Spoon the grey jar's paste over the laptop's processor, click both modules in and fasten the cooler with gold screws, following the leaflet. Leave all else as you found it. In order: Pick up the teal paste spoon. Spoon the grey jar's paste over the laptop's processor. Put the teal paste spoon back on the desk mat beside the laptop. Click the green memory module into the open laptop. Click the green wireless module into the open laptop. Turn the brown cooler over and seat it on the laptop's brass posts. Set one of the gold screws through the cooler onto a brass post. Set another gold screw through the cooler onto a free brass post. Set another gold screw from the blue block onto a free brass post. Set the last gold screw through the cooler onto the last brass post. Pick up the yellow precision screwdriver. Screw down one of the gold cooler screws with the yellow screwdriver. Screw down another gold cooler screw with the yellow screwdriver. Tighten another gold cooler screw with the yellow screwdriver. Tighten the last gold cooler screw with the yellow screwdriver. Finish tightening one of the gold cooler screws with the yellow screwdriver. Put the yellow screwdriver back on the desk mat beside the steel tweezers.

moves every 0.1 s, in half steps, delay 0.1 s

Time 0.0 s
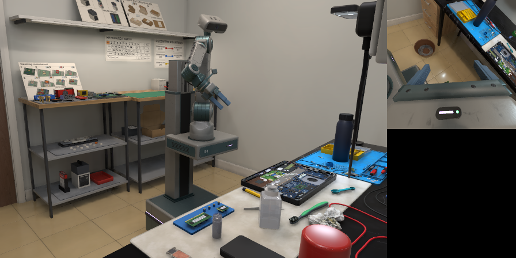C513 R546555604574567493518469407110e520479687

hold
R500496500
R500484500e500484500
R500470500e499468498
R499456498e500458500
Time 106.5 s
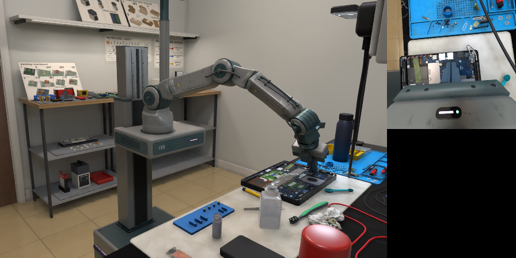C513 R617598504536586536571500430017e538512539

R500474500
R498470497
R498482497
hold
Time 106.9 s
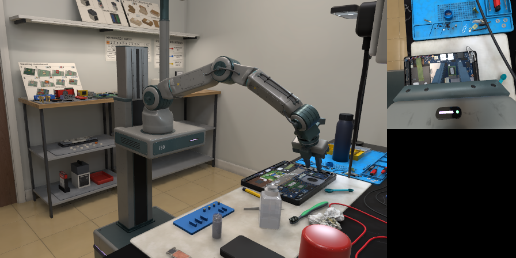C513 R617595505536586536571500430030e538509540

hold
R500498500
R500490500e502492503
R500474500e502476503
R500458500e501462502
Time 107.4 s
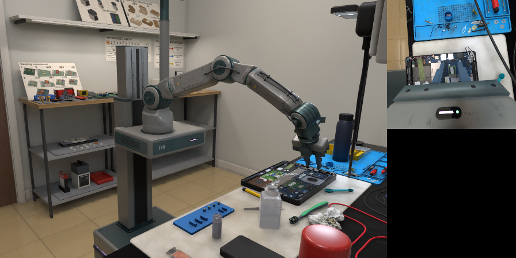C513 R617593504536586537571500430030e538508540

R500448500e498454501
R500454500e500456500
R500454500e500456500
R498458501e500458500
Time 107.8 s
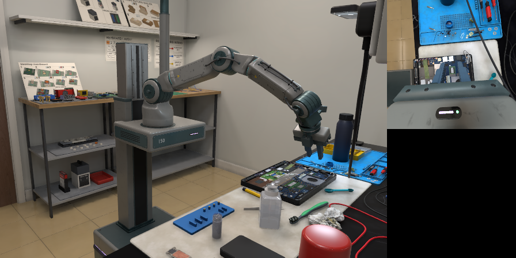C513 R617583504536586536571500430030e538500541

R498462501e500462500
R500472500e502468499
R500484500e503478498
R500494500e502490499
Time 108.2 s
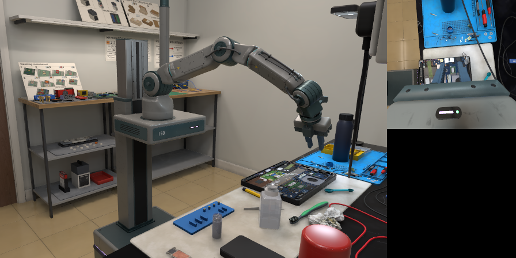C513 R617575505536586537571500430030e538491541

hold
hold
hold
R477502487500510500510
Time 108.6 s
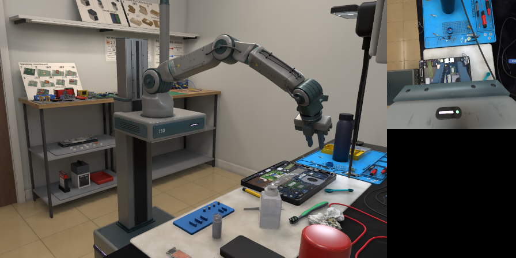C513 R617575505536586537571500430030e538490541

R455504473502522499500
R436504464502530499500
R430506461502534499500
R426508456501536497500
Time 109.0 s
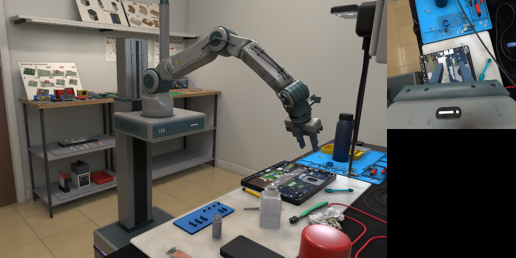C513 R607576499542585531559500419040e534483540

R424508453501536497500
R423506451502538499500
R423506451502536499500
R419504446501532497500
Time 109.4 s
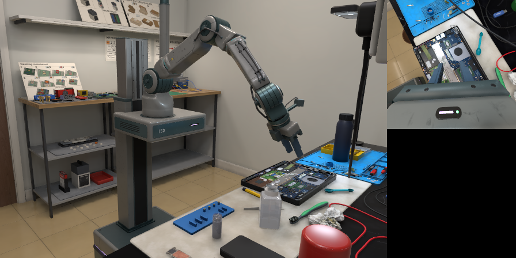C513 R591577489551584519534500406040e525474537

R416504438501530497500
R415502432499528498500
R415500432499526498500
R415500432501526497500e465494478
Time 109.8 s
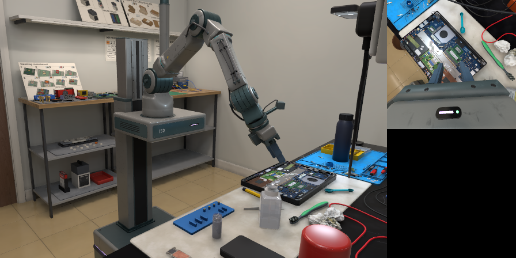C513 R576578478555583509516500401040e516470532

R416500431501526497500
R418500430499524498500
R415500430499524498500
R415498430499526496500
